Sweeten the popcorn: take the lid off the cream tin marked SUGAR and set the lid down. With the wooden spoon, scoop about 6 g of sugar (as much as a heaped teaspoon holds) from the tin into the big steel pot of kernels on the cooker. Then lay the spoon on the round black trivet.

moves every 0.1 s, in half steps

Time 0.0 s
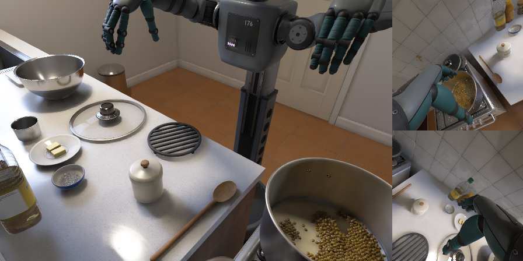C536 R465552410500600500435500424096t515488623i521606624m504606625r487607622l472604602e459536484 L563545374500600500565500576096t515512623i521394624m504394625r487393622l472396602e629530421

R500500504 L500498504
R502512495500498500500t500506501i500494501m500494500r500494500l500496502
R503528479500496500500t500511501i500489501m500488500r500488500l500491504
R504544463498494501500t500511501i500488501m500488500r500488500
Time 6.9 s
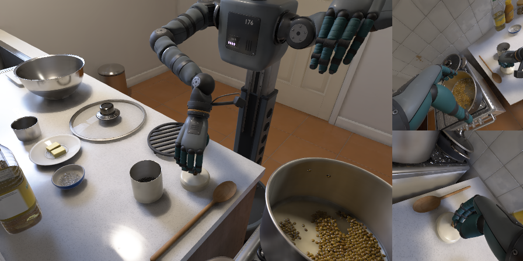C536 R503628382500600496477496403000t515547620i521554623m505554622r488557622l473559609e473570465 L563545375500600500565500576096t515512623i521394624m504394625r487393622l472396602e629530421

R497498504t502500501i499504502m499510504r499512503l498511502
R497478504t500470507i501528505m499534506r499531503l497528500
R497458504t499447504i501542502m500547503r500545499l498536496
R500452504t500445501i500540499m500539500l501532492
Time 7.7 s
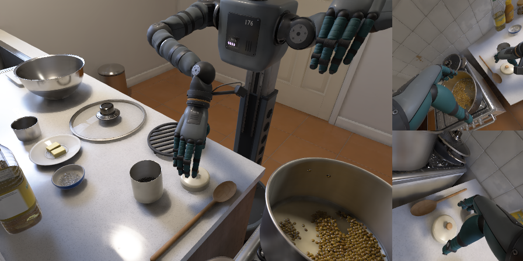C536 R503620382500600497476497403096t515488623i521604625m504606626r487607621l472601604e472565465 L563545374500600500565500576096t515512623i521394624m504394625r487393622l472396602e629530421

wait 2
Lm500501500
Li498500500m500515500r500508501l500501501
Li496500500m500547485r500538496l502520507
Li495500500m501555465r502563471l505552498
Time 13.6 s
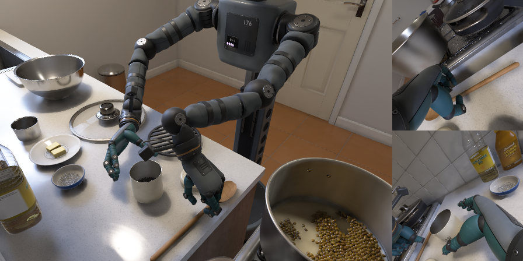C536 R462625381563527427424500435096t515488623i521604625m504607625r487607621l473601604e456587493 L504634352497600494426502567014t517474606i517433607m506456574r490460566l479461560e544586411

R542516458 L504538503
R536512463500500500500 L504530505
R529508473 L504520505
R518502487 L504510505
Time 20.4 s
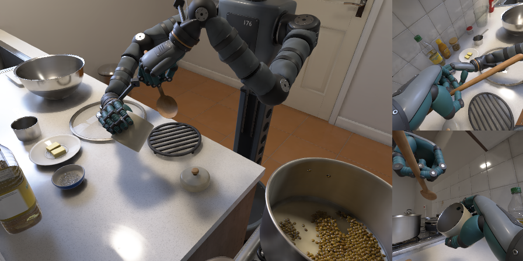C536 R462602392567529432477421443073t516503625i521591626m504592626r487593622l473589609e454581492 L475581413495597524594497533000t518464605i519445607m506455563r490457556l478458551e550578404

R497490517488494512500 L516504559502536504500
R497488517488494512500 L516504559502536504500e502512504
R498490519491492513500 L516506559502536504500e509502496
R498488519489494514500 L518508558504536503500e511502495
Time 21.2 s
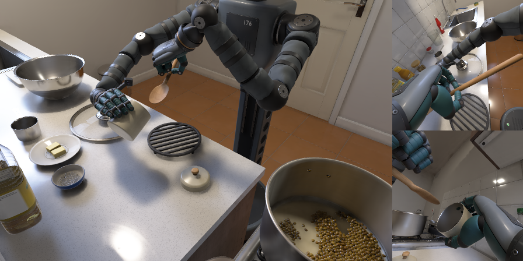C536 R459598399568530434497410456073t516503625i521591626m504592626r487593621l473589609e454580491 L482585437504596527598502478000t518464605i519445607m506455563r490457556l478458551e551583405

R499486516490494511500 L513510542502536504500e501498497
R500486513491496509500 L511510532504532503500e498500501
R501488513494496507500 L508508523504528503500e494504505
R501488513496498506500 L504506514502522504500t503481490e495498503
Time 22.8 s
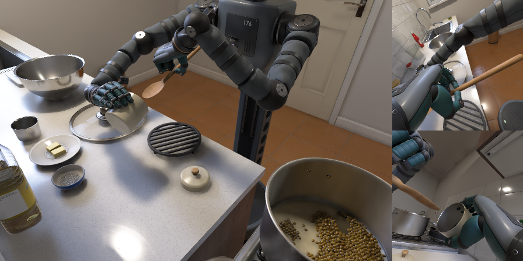C536 R457595402569531434506407463073t516503624i520591625m504592625r487592621l473589609e454579490 L484588444509596527588505453000t518464605i519445607m506455563r490457556l478458551e551583405

hold
hold
R506496504 L487508495504498494500e493488499
L472518487506494490500e488480499
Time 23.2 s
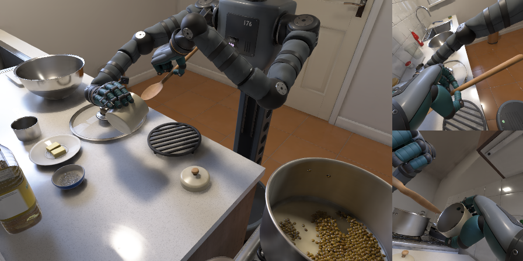C536 R458595402569531434506407463073t516503624i520591625m504592625r487592621l473589609e454579490 L482589443512595529589503454000t518464605i519445607m506455563r490457556l478458551e550582405

L468522475506496493500e489484501
Rt499533497i500483500r501495500 L474524464e491496504
L479526459498500501500
L481524460495498503500
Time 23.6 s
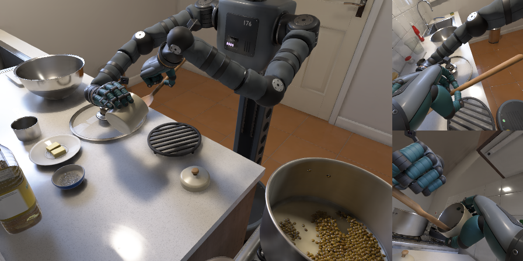C536 R457595402569531434506407463073t516503624i521590625m504592625r487592621l473589609e454579490 L476595435514594530589502455000t518464605i519445607m506455563r490457556l478458551e548580405

L484518466
L486512471
L489510476
L491508480
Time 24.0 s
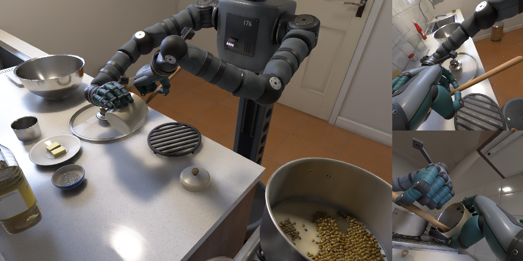C536 R457595402569531434506407463073t515502624i521590625m504592625r487592621l473589609e454579490 L472598429513595529589502455000t518464605i519445607m506455563r490457556l478458551e547579406

L493504486499500503500
L497502488495500504500
L499506494488500508500
L501510497481500511500
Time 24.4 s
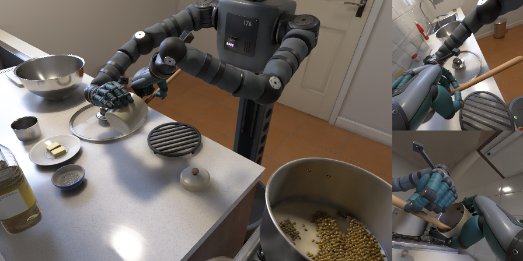C536 R457595402569531434506407463073t515502624i521590625m504592625r487592621l473589609e454579490 L470599426509597523589503455000t518464605i519445607m506455563r490457556l478458551e547579406

L502514499476500514500
L504518498472500515500
L504520498471500518500
L504520500469500519500
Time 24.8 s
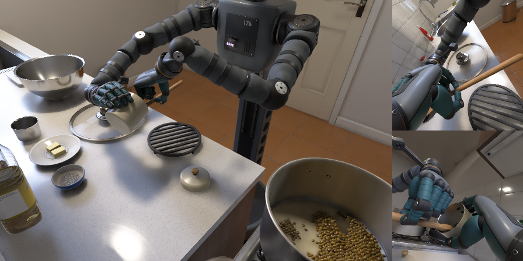C536 R457595402569531434506407463073t515502624i521590625m504592625r487592621l473589609e454579490 L470604425497600502589504454000t517464605i519445607m506455563r490457556l478458551e551582404

L510522511469500519500
L516518524473500517500
L524484537498500501500
L531452552524500484500
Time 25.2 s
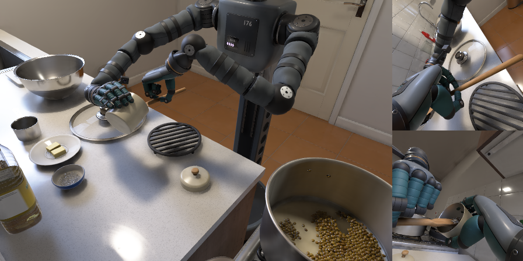C536 R457595402569531434506407463073t515502624i521590625m504592625r487592621l473589609e454579490 L473603430491599493589504454000t517464605i519445607m506455563r490457556l478458551e555585404

L533452555524502486500
L531472552514502493500
L528484540506500495500
L521486530
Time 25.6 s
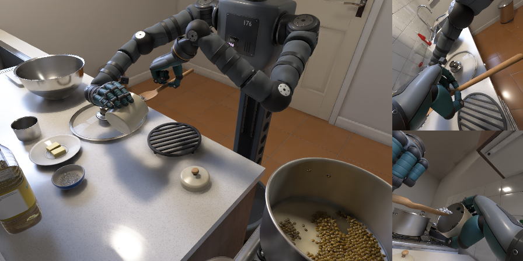C536 R457595402569531434506407463073t515502624i521590625m504592625r487592621l473589609e454579490 L479597441497600503589504454000t517464605i519445607m506455563r490457556l478458551e553583404

L512492516502500499500
Lt504482491i505520484
hold
hold
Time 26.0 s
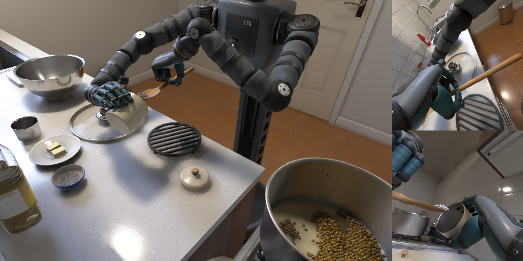C536 R457595402569531434506407463073t515502624i521590625m504592625r487592621l473589609e454579490 L480597442497600503589504454000t518464605i519445607m506455563r490457556l478458551e553583404

hold
hold
hold
L503498501
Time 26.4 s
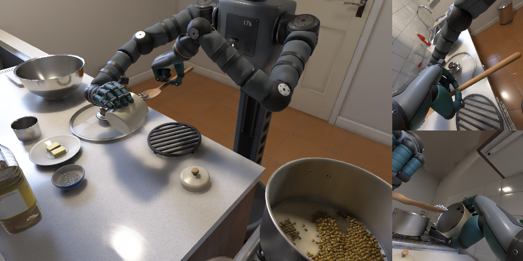C536 R457595402569531434506407463073t515502624i521590625m504592625r487592621l473589609e454579490 L480597442497600503589504454000t518465605i519445607m506455563r490457556l478458551e553583404

hold
Rt501533497
hold
hold
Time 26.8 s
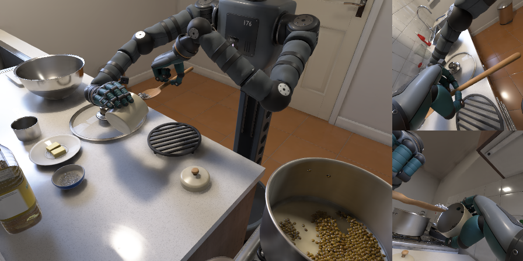C536 R457595402569531434506407463073t516502624i521590625m504592625r487592621l473589609e454579490 L480597442497600503589504454000t518465606i519445607m506455563r490457556l478458551e553583404

R505498502502502499500 L505496502500496500500
R504498500504502498500 L508494503500490500500
R504498498505502496500 L514492502500482500500
R505498496504504494500 L522490499500476500500
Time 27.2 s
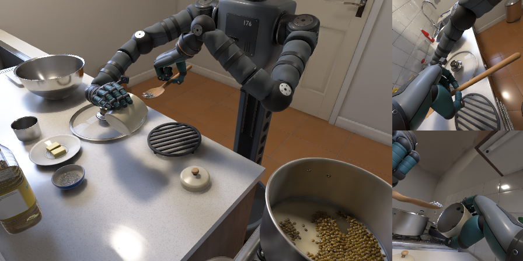C536 R457596401569531434503408460073t516502624i521590625m504592625r487592621l473589609e454579490 L481596442497600503593504463000t518465606i519445607m506455563r490457556l478458551e553583403

R504500494506504493500 L532488487500472500500
R503500492507504492500 L544486475502468499500e539492479
R505500491509504491500 L555486461502464499500
R506500490510506489500 L560486450500464500500
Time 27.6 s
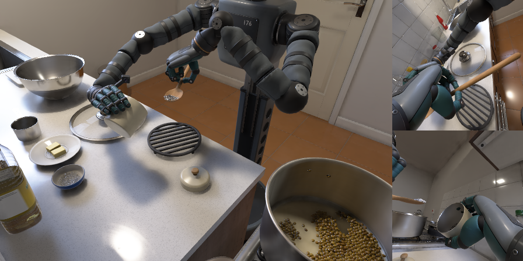C536 R457596399569530434495411455073t516502624i521590625m504592625r487592621l473589609e454579491 L491593435496600503599504488000t518465606i519445607m506455563r490457556l478458551e561581400

R506500490510508489500 L563488442502464499500
R506500490512508488500 L562488435502464499500
R507500488512506488500 L560490430500464500500
R507502488510506489500 L556492427500464500500
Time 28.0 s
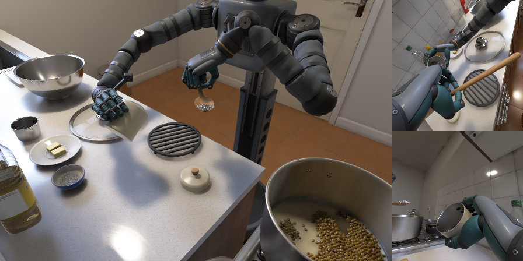C536 R458597395568529433484416448073t516502624i521590625m504592625r487592621l473589609e453579493 L504591421495600503599505515000t518465606i519445607m506455563r490457556l478458551e577580396

R508502489510506489500 L552492423501464497500
R506502490512506488500 L548492420501464497500
R506502489512506488500 L545494417502464499500
R508504489512508488500 L540494415500464500500
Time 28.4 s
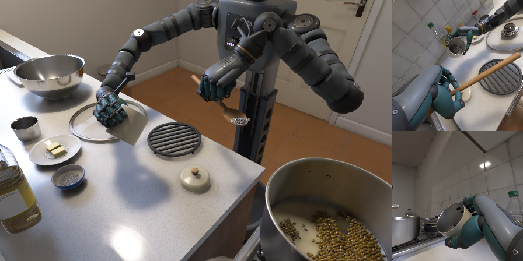C536 R459598392568529432474424441073t516502624i521590625m504592625r487592621l473589609e452578493 L514589402495600503591503542000t518465606i519445607m506455563r490457556l478458551e592578396

R510504489510508489500 L536496412500464500500
R508504489510506489500 L533496411500464500500
R508504489512506488500 L530496409499464498500
R508504489511506486500 L526498410499464498500
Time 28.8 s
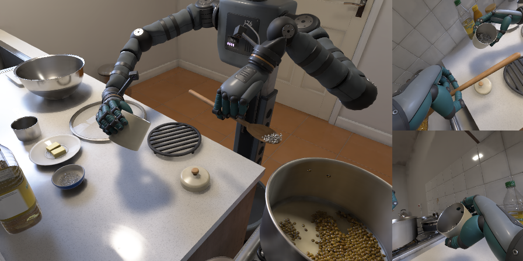C536 R461600389567529432464432436073t516502624i521590625m504592625r487592621l473589609e452578494 L521589382495600502576503565000t518465606i519445607m506455563r490457556l478458551e600576397

R508506489509506487500 L526498410500464500500
R508508489512508488500 L526498410500464500500
R508508489512508488500 L525498413498464501500
R508508489510506489500 L523498418495466504500
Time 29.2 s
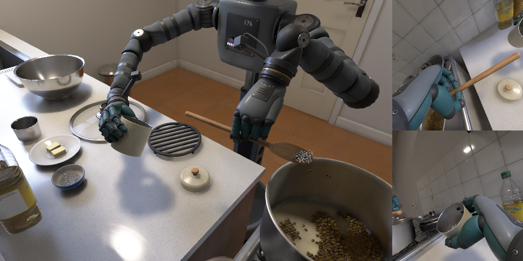C536 R462602386566528430454442433073t516502624i521590625m504592625r487592621l473589609e452579494 L527589362493600501555503583000t518465606i519445607m506455563r490457556l478458551e600575397

R511508490510506489500 L518494434490470511500
R509508491512506488500 L514492454483474519500
R509510491512506488500 L508492470480478523500
R509510491511506486500 L504492476478482524500
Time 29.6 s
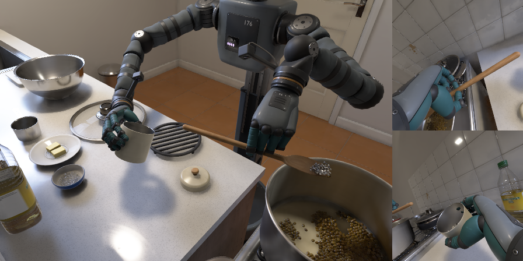C536 R464604383566528430446453430073t516502624i521590625m504592625r487592621l473589609e453580494 L529587350480597487537520591000t519465606i519445607m506455563r490457556l478458551e604576398

R508512489511506486500 L502492477478482524500
R508512489510508489500 L501492479479482525500
R508512489510508489500 L502492481479482525500
R509514491512506488500 L505494482481482525500
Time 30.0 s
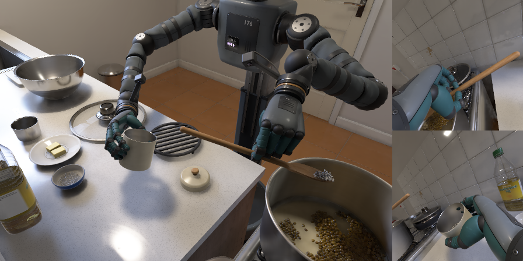C536 R466608380565528429438465430073t515503624i521590625m504592625r487592621l473589609e454582492 L529586344466588468519540590000t519465606i519445607m506455563r490457556l478458551e610579401

R509514491512506488500 L505492482481482525500
R509516491511506486500 L504494485480482523500
R509516491512506488500 L504494485478482524500e502522508
R509516491512508488500 L507494486479482525500
